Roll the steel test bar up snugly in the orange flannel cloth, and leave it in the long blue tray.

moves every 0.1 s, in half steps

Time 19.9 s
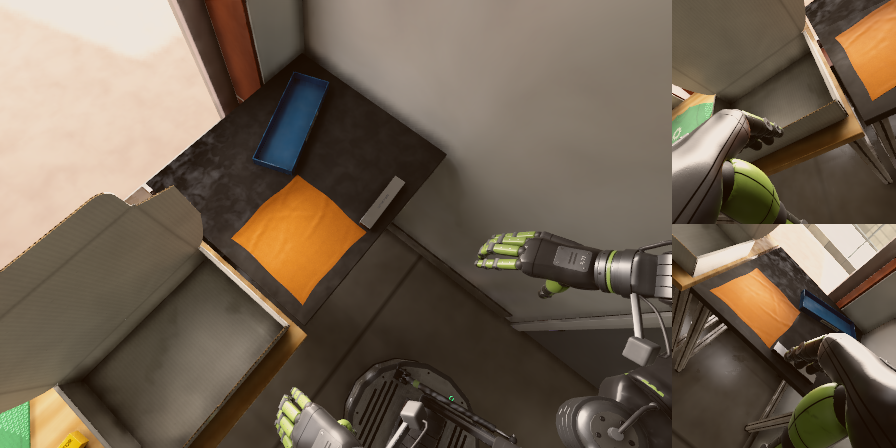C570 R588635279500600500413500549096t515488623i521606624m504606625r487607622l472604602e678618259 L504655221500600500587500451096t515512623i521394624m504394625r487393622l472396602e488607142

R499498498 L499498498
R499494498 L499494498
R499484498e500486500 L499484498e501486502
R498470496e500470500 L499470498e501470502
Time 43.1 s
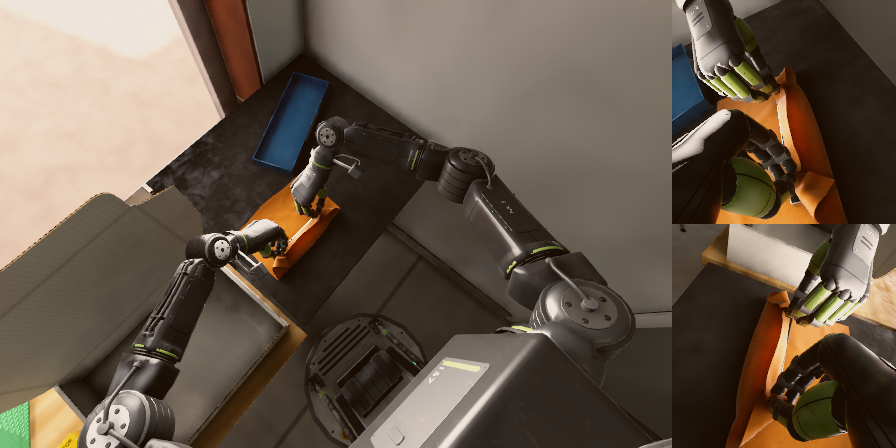C570 R499697332519596482423503436000t515542623i521556625m504555625r488551622l472553609e573636328 L475697305521596484448497415000t516456621i521443624m504444624r488445622l472444609e440627223

R492508506499500498500t501505498l500501500 L491508505t500498500
R500502504t500501500i500497499m500501500r500503500l500504501 L492504498t500499500i500502499
R505498504t500493501i500504500m500506501r500507500l500507500 L493500495500500500500t500500501i500501500l500499500
R506498506t500490501i500506500m500507500l500509500 L494498492t500505501i500499500m500498501r500497500l500496500
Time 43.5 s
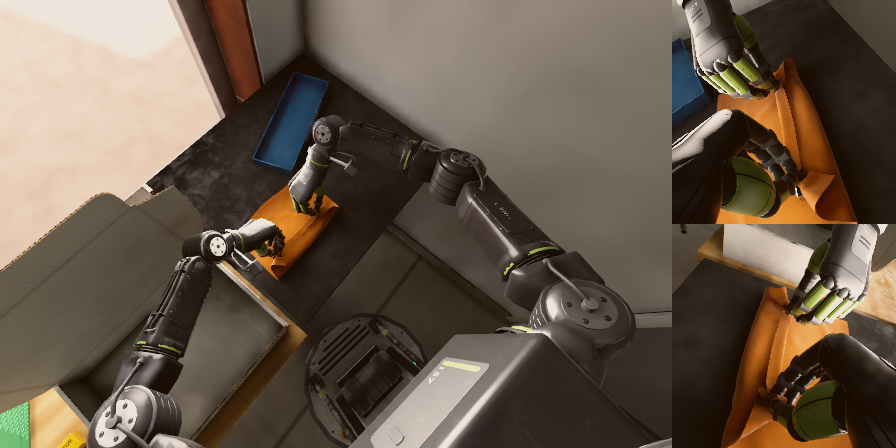C570 R498699334520596481423504436000t515541623i521556625m504556625r488553622l472555609e570636327 L474698305521596483448496415000t515457622i521443624m504444624r488445622l472444609e441629223

R506498506t500486501i500510500m500509500r500508499l500507500 L494496492t500513502i500493501m500492501r500492500l501493500
R503498505t500491501i500507500m500506500r500508499l500508500 L494496492t500514502i500491501m500491501l501492500
R506490506504504503500t500492500i500507500m500507500r500508500l500509500 L494490492503496505500t500514501i500490501m500490501r500492500l500492500e490484494
R511476503512512510500t500496500r500508500l500508500 L496476488507488512500r500492500l500492500
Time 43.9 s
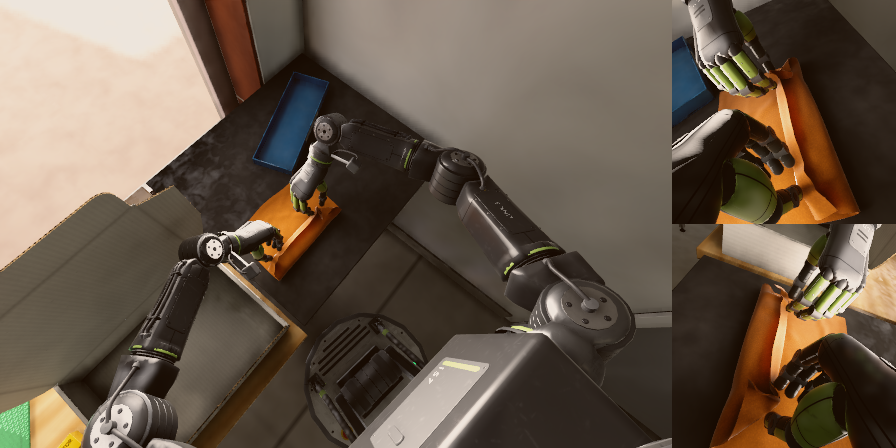C570 R499698336519597482422504437024t515527624i521566625m504566625r488564621l472567609e571636328 L472698304520597484449496414021t515471624i521435625m504434625r488437622l473435609e440627221

R517466502518516513500t500494500i500506500m500506500r500509500l500508500 L499466485509482518500t500508500i500493500m500493500r500490500l500491500
R516462500520518512500 L500464484513482520500l500493500
R511470499515514510500 L500472487510486515500
R504486500506506506500 L501486493
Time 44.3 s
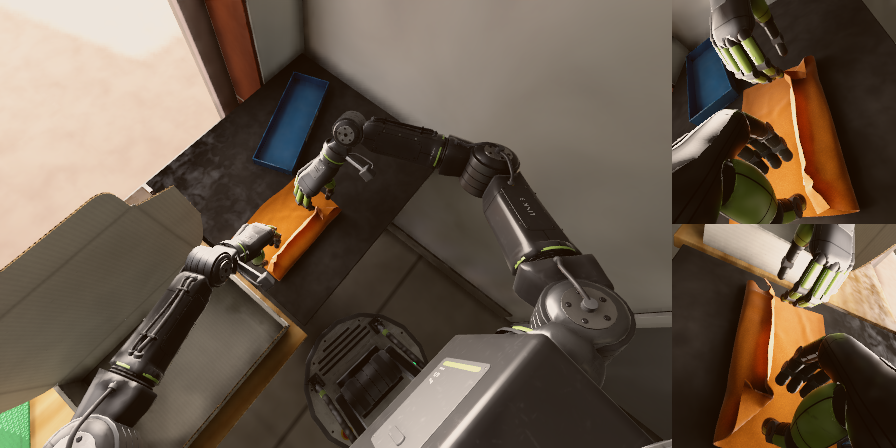C570 R502691337508599493415504447035t515522624i521572625m504572625r488573621l472574609e587633330 L471691301509599493460497408035t515478624i521428625m504428625r488428622l473426610e434617216

R500498500
R499500498 L499500498500500500500
hold
hold
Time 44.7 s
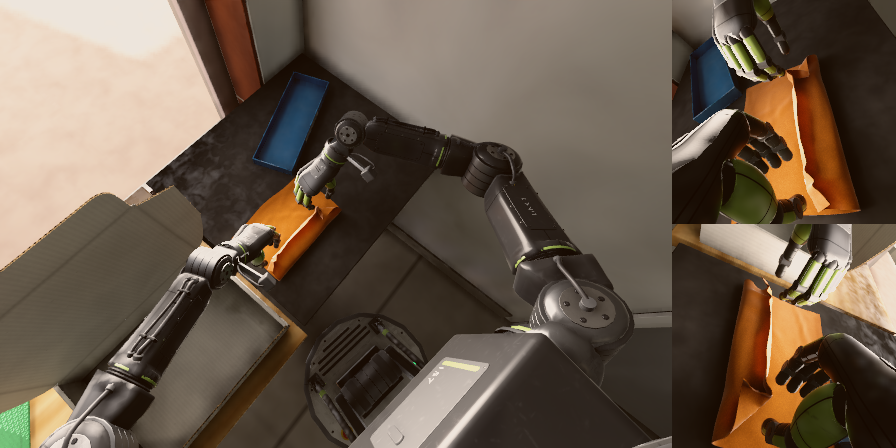C570 R502692337508599493415503448036t515522624i521572625m504572625r488573621l472575609e587634330 L471691301509599493461497408036t515478624i521428625m504428625r488427622l473426609e434616216

hold
hold
hold
R501496497
hold
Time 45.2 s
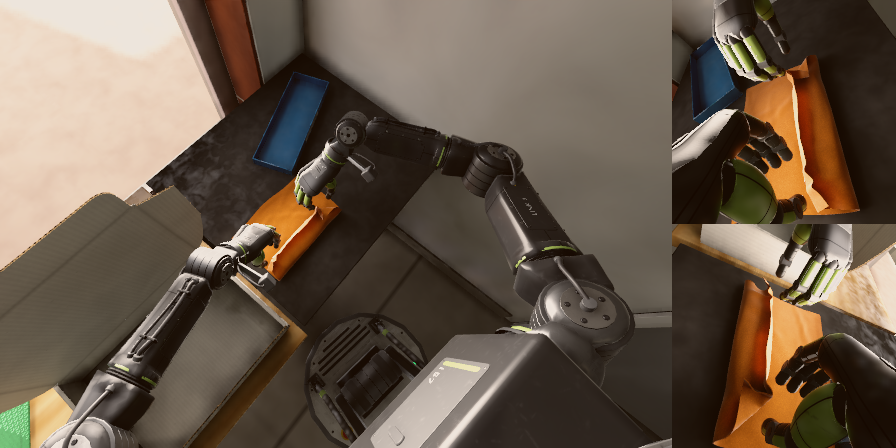C570 R502691337508599493415503448036t515522624i521572625m504572625r488573621l472575609e587634330 L471691301509599493461497408036t515478624i521428625m504428625r488427622l473426609e434616216

hold
R501498497
R501498497500502500500 Lt500501500i500499500r500499500l500499500
R506498494500508504500 L506498499500492500500
R514496492500514509500t500499500m500501500e536498499 L515498499502484499500t500502500i500499500m500499500r500498500l500498500
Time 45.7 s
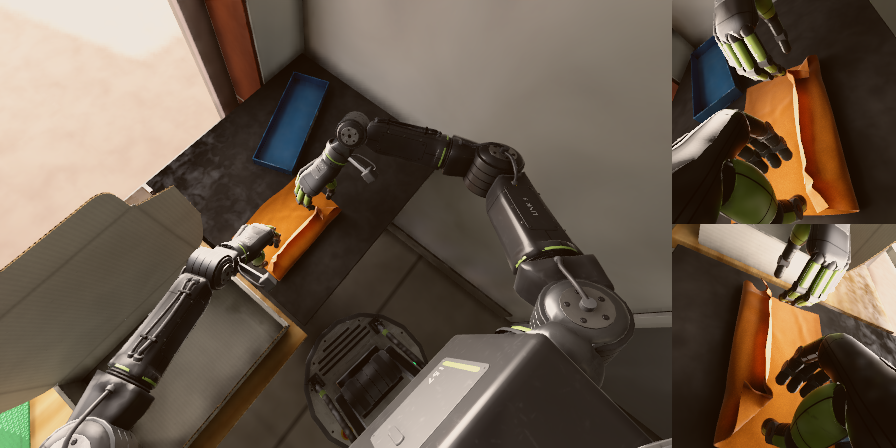C570 R502691337506600493413502450036t515522624i521572625m504572625r488573621l472575609e589634330 L471691301509599493463497407037t515479624i521427625m504428625r488427622l472425610e434616216

R518496491499520512500e546498498 L524498498504476498500i500499500r500499500
R518496491498522513500 L530498497504468498500t500502500i500498500m500498500r500498500l500498500
R518498491496522514500 L534502495505464497500r500499500
R516498492498522513500i500501500r500501500l500501500 L532500496505464497500t500502500i500498500m500498500r500498500l500498500
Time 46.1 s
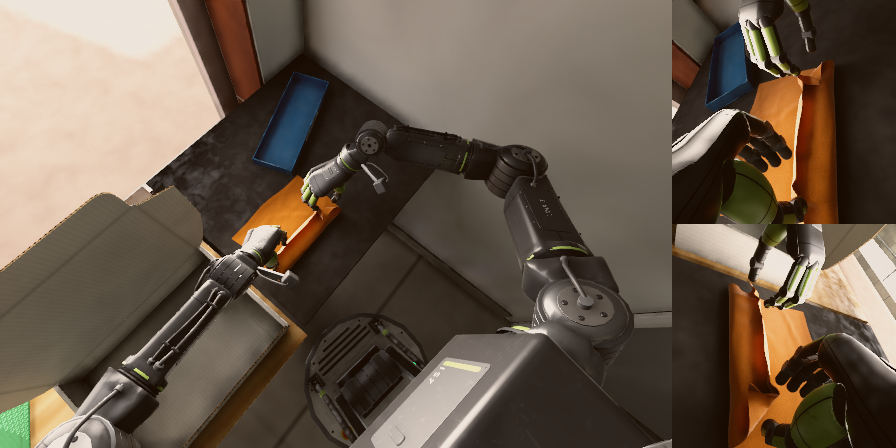C570 R506691335496599491407493464037t515521624i521572625m504573625r488573621l472575609e601634329 L478691302511599499485500401040t515481624i521425625m504426625r488425622l472423610e434616216

R513498491498522513500 L530500497505462497500
R513496491498522513500 L531500499505462497500t500502500i500498500m500498500r500498500l500498500
R514498492498522513500 L531500499505464497500
R512500493498522513500 L531500499505464497500t500502500i500498500m500498500r500498500l500498500e517540511
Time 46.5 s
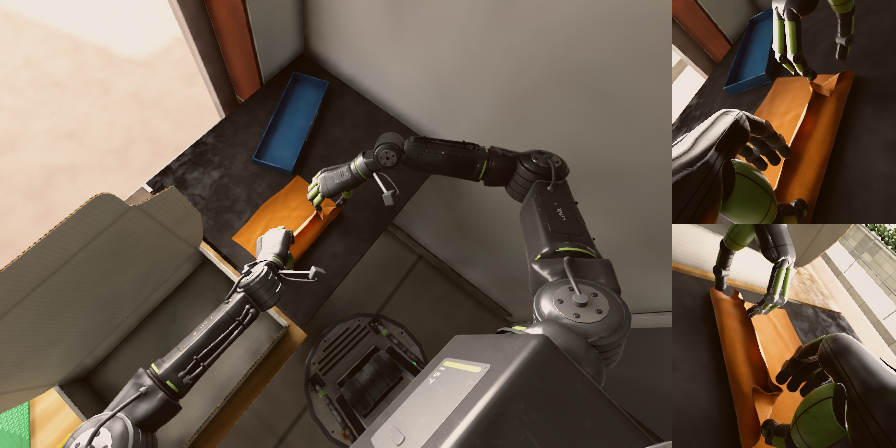C570 R508691334485598490403483481037t515521624i521573625m504573625r488574621l472575609e610634327 L484692302512599506513504401044t515483624i521423625m504424625r488423622l472421610e436626216

R512500493498522513500 L533500498505464497500e520536516
R511500494499522514500 L533500498505464497500t500502500i500498500m500498500r500498500l500498500
R511500494499522514500 L533500498505464497500
R510500493498522513500 L531502499505464497500t500503500i500498500m500498500r500498500l500498500
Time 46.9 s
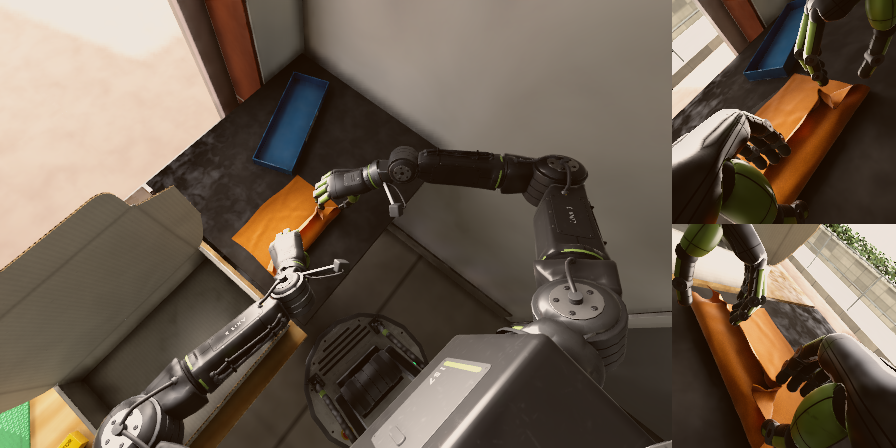C570 R510691333473596492404473498037t515521624i521573625m504573625r488574621l472575609e618633324 L491692303512598513539507408048t515484624i521421625m504422625r488421622l472419610e442634220

R510500493498522513500 L532508508498470501500t500502500
R508500494498522513500 L531516520491478505500t500502500i500498500m500498500r500498500l500498500
R509502495498522513500 L520518528487488509500
R508500494498522513500 L506520528489496513500t500502500m500498500
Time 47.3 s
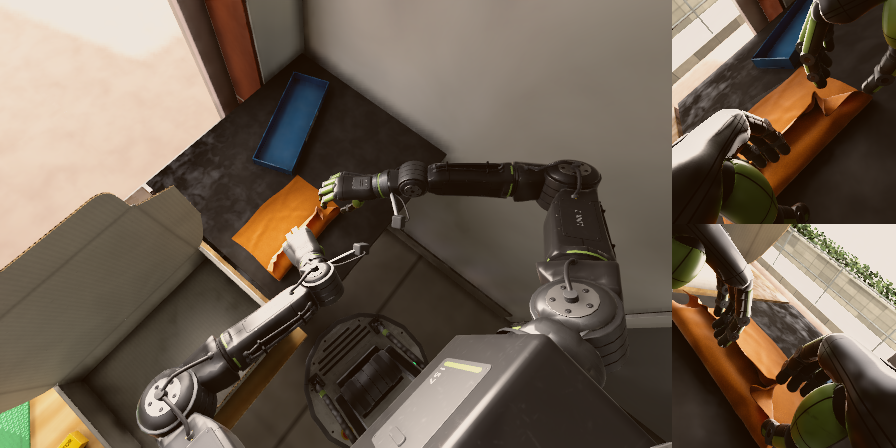C570 R512692332463593496408464514037t515521624i521573625m504573625r488574621l472575609e624634321 L497695307507599510554505416052t515487624i521419625m504420625r488419622l472417610e451640229

R508500494498522513500 L491514525495498512500i500499500m500499500r500499500l500499500e521490530
R507500492498522513500 L478506523502500508500i500498500m500498500r500498500l500499500
R505500493499522512500 L473506521505500504500m500499500
R506500494499522512500 L474512516t500502500i500498500m500498500r500498500l500498500
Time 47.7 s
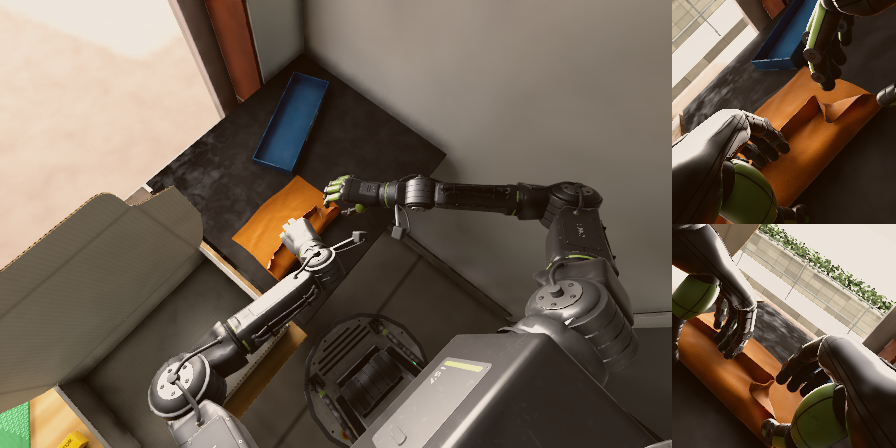C570 R513692332454589500415456530037t515521624i521573625m504573625r488574621l472575609e629643313 L493698313500600509555507417055t515488624i521418625m504418625r488417622l472416610e453638233

R507502496498522513500 L485516510498500496500
R506502494499522514500 L491518505494500494500t500499500i500501500m499500500r500505500l501505500
R507502496498524513500 L495512503494500494500t501493500i500504500m500502500r500507500l501507500
R507502496499522512500 L498504501497500495500t501495500i500505500m500505500r500504500l500502499
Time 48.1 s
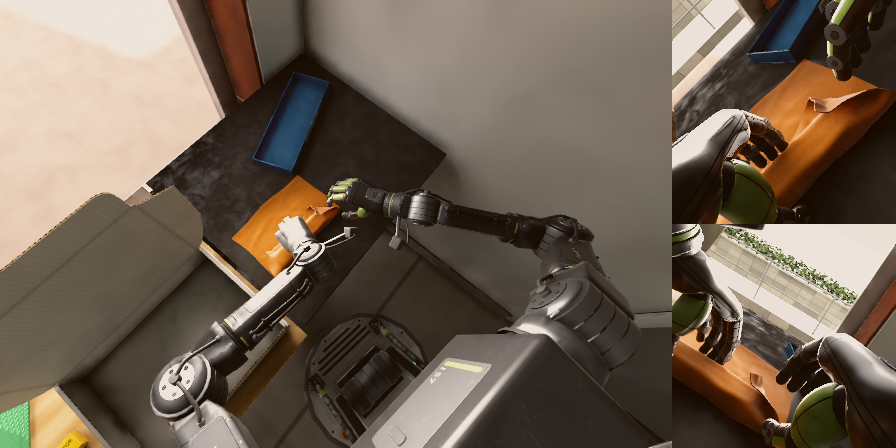C570 R514692332446584507427449545037t515521624i521573625m504573625r488574621l472575609e632656298 L491702315504600506555503417055t515487624i521418625m504417625r488421622l473419610e454639233

R504502495500518509500 L497500499498500496500t500495500i500505500m500505500r500504500l500502499
R504502495499514507500 Lt500496500i500505500m500505500r500503500l500503500
L499498498499500498500i500505500m500505500
Li500505500
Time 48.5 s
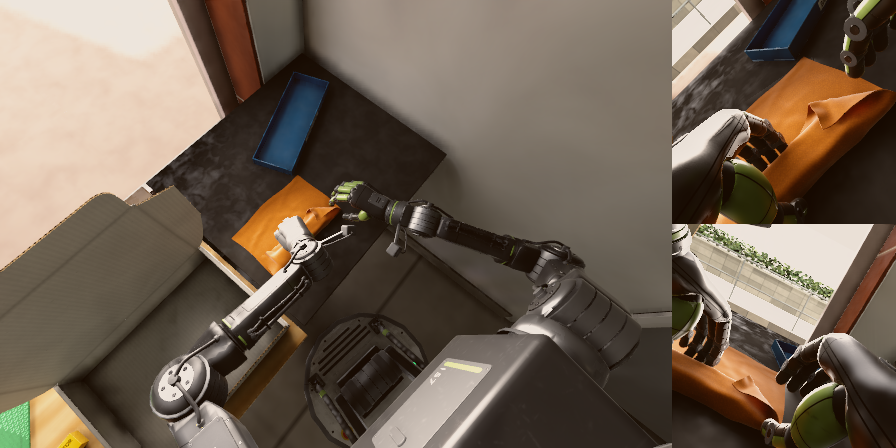C570 R515693331442581512435445552037t515521624i521573625m504573625r488574621l472575609e631664288 L490702315506600505555501417044t515481624i521421625m504424625r488425622l473422609e454639233

Lt500497500i500503500m500501500r500503500l500504500
Lt501489498i500507499m500502499r500504500
Lt500496500i500505500m500505500r500505500l500504500
Lt500497500r500505500l500504500
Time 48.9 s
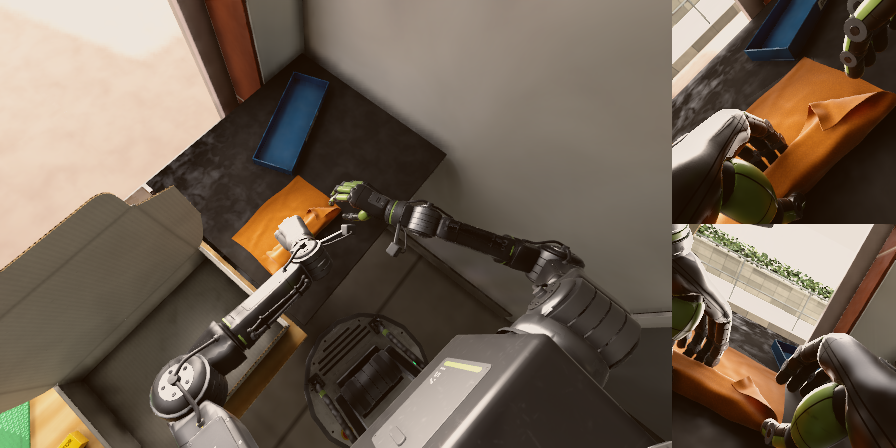C570 R515693332442581512435445552037t515521624i521573625m504573625r488574621l472575609e631664288 L490702315506600504555501417037t516477624i521423625m504426625r488429622l473426609e454639233

Li500499500r500505500l500505500
Lt500496500i500499500m500506500r500505500l500505500
Lr500505500l500505500
Lm500502499r500506500l500505500
